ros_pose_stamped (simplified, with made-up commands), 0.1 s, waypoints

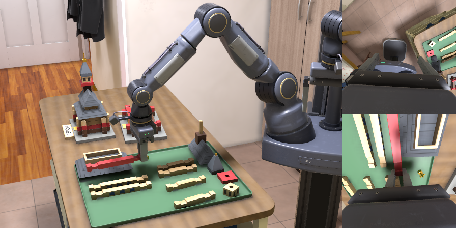R 304 -605 68, 0 0 -100, -82 -57 0, 18. L 373 -58 319, 0 0 -100, 0 -100 0, 110. Base. Camera 1584 -169 838, -88 -23 -42, -25 97 -1
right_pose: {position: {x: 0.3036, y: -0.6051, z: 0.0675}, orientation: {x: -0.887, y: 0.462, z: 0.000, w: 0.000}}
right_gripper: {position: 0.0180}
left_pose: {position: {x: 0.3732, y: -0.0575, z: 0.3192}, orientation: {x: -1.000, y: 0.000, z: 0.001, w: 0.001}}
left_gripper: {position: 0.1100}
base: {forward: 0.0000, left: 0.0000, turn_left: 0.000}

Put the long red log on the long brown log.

right_pose: {position: {x: 0.2212, y: -0.6277, z: 0.1133}, orientation: {x: -0.943, y: 0.332, z: 0.000, w: 0.001}}
right_gripper: {position: 0.0082}
left_pose: {position: {x: 0.3723, y: -0.0577, z: 0.3194}, orientation: {x: -1.000, y: 0.000, z: 0.000, w: 0.000}}
base: {forward: -0.0002, left: -0.0002, turn_left: 0.000}
